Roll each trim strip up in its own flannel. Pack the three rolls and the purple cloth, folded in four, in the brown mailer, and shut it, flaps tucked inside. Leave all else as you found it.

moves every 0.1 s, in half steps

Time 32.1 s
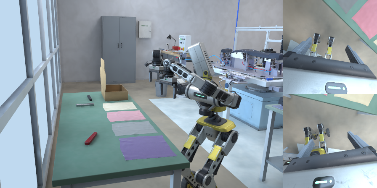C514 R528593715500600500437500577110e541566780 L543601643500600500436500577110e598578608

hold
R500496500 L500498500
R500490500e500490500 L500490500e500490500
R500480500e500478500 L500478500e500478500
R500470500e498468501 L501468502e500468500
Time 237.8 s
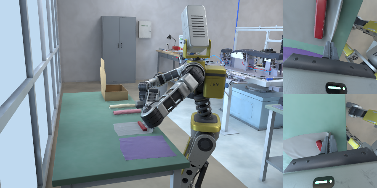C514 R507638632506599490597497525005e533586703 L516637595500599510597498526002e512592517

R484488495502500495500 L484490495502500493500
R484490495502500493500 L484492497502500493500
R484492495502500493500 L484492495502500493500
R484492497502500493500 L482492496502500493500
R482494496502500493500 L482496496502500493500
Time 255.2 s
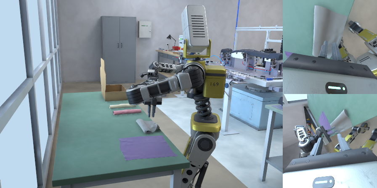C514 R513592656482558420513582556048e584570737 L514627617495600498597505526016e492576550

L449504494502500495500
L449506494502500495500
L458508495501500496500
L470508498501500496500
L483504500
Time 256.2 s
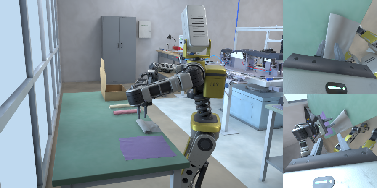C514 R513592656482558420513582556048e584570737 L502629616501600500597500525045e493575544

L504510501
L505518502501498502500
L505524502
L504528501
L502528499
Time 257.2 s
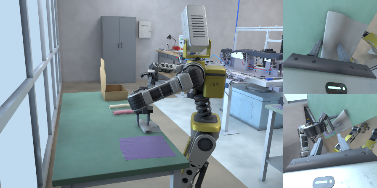C514 R513592656482558420513582556048e584570737 L503642616500600500596500526053e495581545

hold
hold
L499500498500500500493
hold
L500500500500500500493
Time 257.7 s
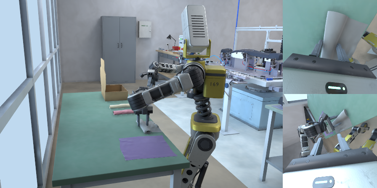C514 R513592656482558420513582556048e584570737 L503642616500600500597500526038e495581545

hold
L500500500500500500493
hold
L500500500500500500493
hold
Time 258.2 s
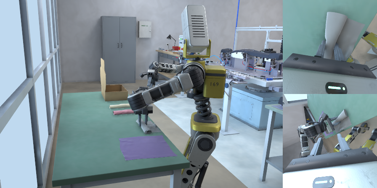C514 R513592656482558420513582556048e584570737 L503642616500600500597500526028e495581545

L500500500500500500493
hold
L500500500500500500493
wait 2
L498492501
L498482501
L498466501
L498454501
L498446501
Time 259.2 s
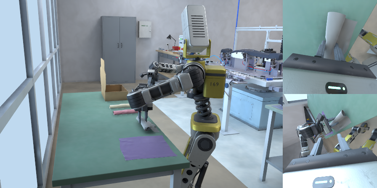C514 R513592656482558420513582556048e584570737 L503635616500600500596500526028e494578545

L498440501e488466502
L497430499
L497426499
L499436498
L500452500
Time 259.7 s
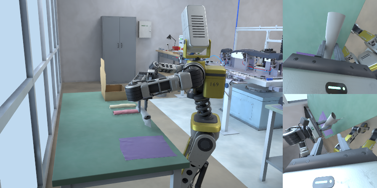C514 R513592656482558420513582556048e584570737 L502617616500600500596500526028e491569545

L500474500
hold
hold
L500500500
hold
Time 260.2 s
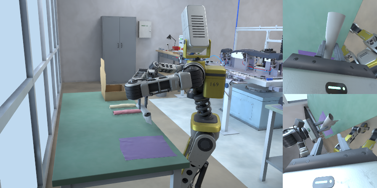C514 R513592656482558420513582556048e584570737 L502614616500600500597500526028e491568545

hold
hold
hold
hold
hold
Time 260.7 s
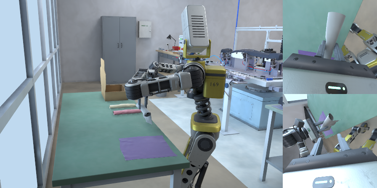C514 R513592656482558420513582556048e584570737 L502614616500600500596500526028e491568545

hold
hold
hold
hold
hold
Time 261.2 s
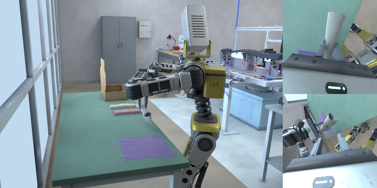C514 R513592656482558420513582556048e584570737 L502614616500600500597500526028e491568545

hold
hold
hold
hold
hold
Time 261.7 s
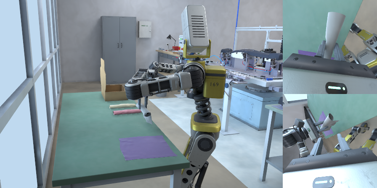C514 R513592656482558420513582556048e584570737 L502614616500600500597500526028e491568545

hold
R499500498 L499496503504498499500
R498498494498500501500 L499494503509494497500
R499498490496500501500 L499490504515490495500
R498498488494500502500 L498488507521488495500
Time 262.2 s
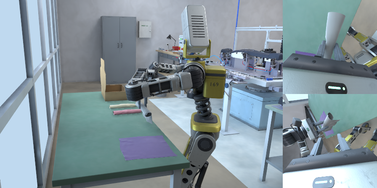C514 R513591654481556419513583555048e584571737 L502612617502600509595495531028e492569542

R498498488494500502500 L498486507523486494500
R496498489494500502500 L498486505523486492500
R496498489494500502500 L498486507523486492500
R497498491494500500500 L496488508523486494500
R498498488494500500500 L496488508523486494500
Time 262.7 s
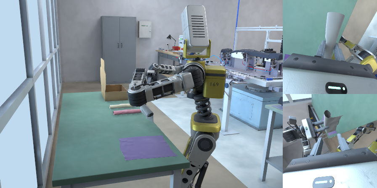C514 R512591651481551416512586550048e583573736 L501609619505595531589482541028e495572532

R498498488494500502500 L498488507523486494500
R498498488494500502500 L496486506523486494500
R498496488494500502500 L496486506523486494500
R498496488494500502500 L498488505523486492500
R498498488494500502500 L498488505523486492500
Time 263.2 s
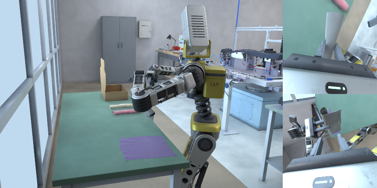C514 R511590648480546414510589545048e582575735 L500606620506586551582467547028e500575523

R498498488494500500500 L498488505523486494500
R497498491494500500500 L495488504521486493500
R497498491496500501500 L497488503521490487500
R496498489496500501500 L499488503519494483500e519504475
R498498488494500502500 L499488503519496481500e517504477
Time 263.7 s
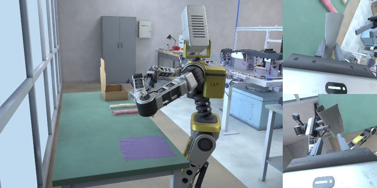C514 R510589645480542411509591541048e580577734 L500602621509573567572449546028e506578515

R498498488494500502500 L499490503519496481500
R498498488494500502500 L501490504519496481500
R498498488494500500500 L499488503518496479500
R498498488494500500500 L499488503518498479500
R497498491494500502500 L499488503519498481500
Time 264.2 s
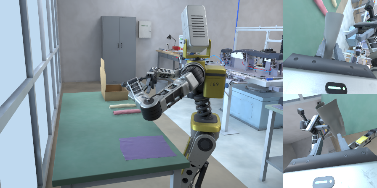C514 R510589642479536409508593536048e579579733 L499599622519558579559429537028e510581511

R497498491494500502500 L498488501519496481500
R498496488494500502500 L498488501520496478500
R498498488494500502500 L498488501520496478500
R498498488494500502500 L498488501519496481500
R497498491494502500500 L498488501519496481500
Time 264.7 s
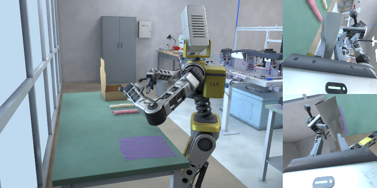C514 R509588639479531407507595530048e578582732 L499596622525538589543413525028e515585509

R498498488494500500500 L498490501518496479500
R498498488494500502500 L498490501518496479500
R496498489494500502500 L498488501519498481500
R499498490496500501500 L498488501519498481500
R499498490496500501500 L496490499519496481500
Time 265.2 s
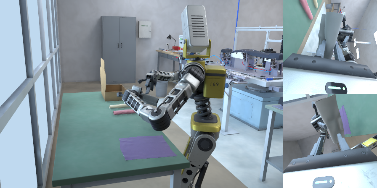C514 R509588636478526406506596526048e577585731 L498593622528517595525404510028e520592509

R498496488494500502500 L496490499518496479500
R496496489494500502500 L497490499520496478500
R496498489494500500500 L497490499521496480500
R498498488494500500500 L495490498519496481500e516520505
R498498488494500502500 L495490498518498479500
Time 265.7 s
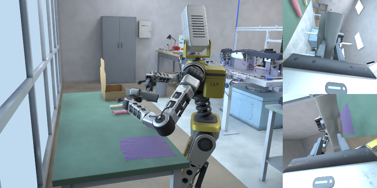C514 R508587633478521405505598520048e576588729 L497590622525495597507400493028e525598510

R499498490494500502500 L495492498518498479500
R497498492 L497492499514496485500
R498498494496500501500 L497494499511498490500e518522509
hold
L500500500501500497500
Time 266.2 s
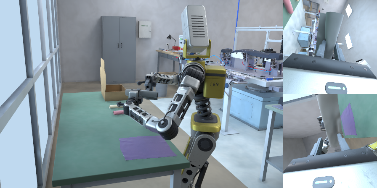C514 R507587631478517404504598517048e575590728 L496589621523482596496402483028e529604513

hold
L500500500
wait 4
R499500492
R497502484
R493504475
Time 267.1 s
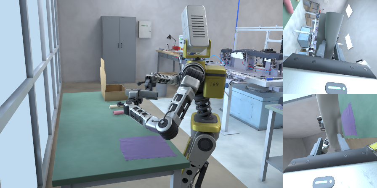C514 R507587629478518404504598517048e574590727 L496589621523483596496402483028e529604513

R491506469
R493506467
R493506467
R491506467e471502489
R491506467e473502488
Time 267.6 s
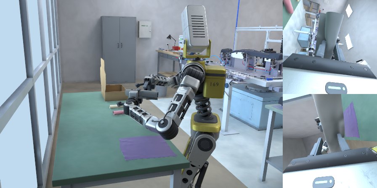C514 R505589620478517404503598517048e567593724 L496589621523483596496402483028e529604513

R493504473
R496504482
R499502490
hold
hold
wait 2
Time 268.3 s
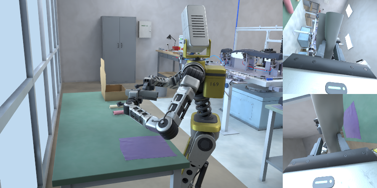C514 R504589616478518404504598517048e563594721 L496589621523483596496402483028e529603513

R500500500500500500493
hold
hold
R500500500500500500493
hold
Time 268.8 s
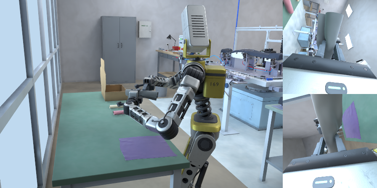C514 R504589616478518404504598517034e563594721 L496589621523483596496402483028e529603513

R500500500500500500493
hold
R500500500500500500493
hold
R500500500500500500493
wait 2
L500500500500500500518
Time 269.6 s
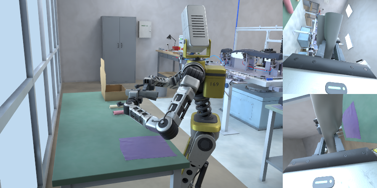C514 R504589616478518404504598517030e563594721 L496589621523482596496402483033e529604513

hold
hold
hold
hold
hold
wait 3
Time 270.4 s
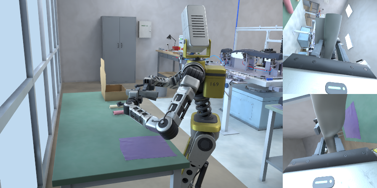C514 R504589616478518404504598517030e563594721 L496589621523482596496402483046e529604513

L499502492e508506499
L496504482e513508495
L494506470e518506492
L491506463e521500487
L493506460e523502488
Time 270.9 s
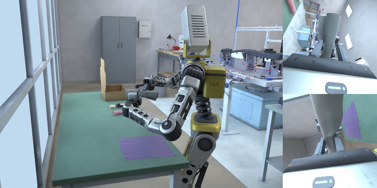C514 R504589616478518404504598517030e563594722 L495590614522483596496402483046e533604511

L491506461e523506492
L493506468500500500500e517504494
L495504479
L498502488
L499500496
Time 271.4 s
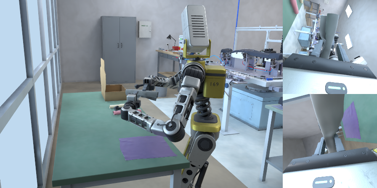C514 R504589616478518404504598517030e563594722 L493591608522483596496402483046e536605509

hold
hold
R501506502504500499500 L499500496497500503493
R499516504508500497500 L497500492492500509500
R498526507514500497500 L497500486486502515500
R496532508518500496500 L496500482483504518493
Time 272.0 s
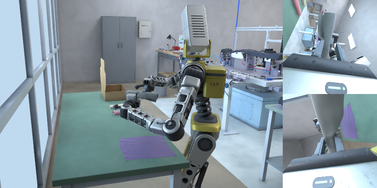C514 R504593617478523405505597523030e563593722 L493591606524489597502401489039e535602507

R494536508520502495500 L496502482483504518500
R494536508520502495500 L496502482483502518495
R495534510520500495500 L498502482481502519500
R494532508518500496500 L495502480482504521500
R496534506518500496500 L494504483482504521500
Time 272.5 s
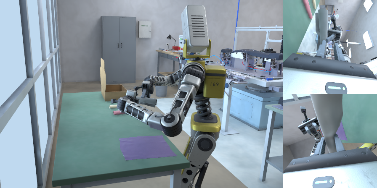C514 R502602619479541411509591540030e560589723 L492592601527510596520402505027e532595502

R494532506520500495500 L494504483483504518500
R494532508520500495500 L496504482483504518500
R492530509520500495500 L495504485481504519500
R494530506520500495500 L495504485481502519500
R491530505518500496500 L493504486481502519500
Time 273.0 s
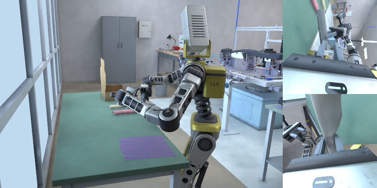C514 R501611621481557420513582555030e555588721 L490593597526531591538410520027e529588499

R491530505518500496500 L493506486484504520500
R487528505520500495500 L494506489484504520500
R482526502520500495500 L492504490481504519500
R477526501520500495500 L490504491481502519500
R475526500520500495500 L491504492483504518500
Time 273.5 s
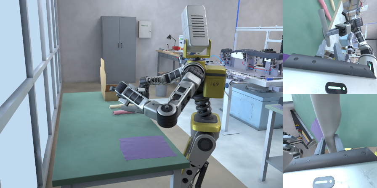C514 R496619622484571431516571569030e548586717 L488594594521550584554423533027e527583498

R472524499518500496500 L494504494483506518500
R470524498518500496500 L492504494484510516500
R470524498520500495500 L494506496484514516500
R470522500520500495500 L494506496484516516500
R473522501518500496500 L494506494486516513500
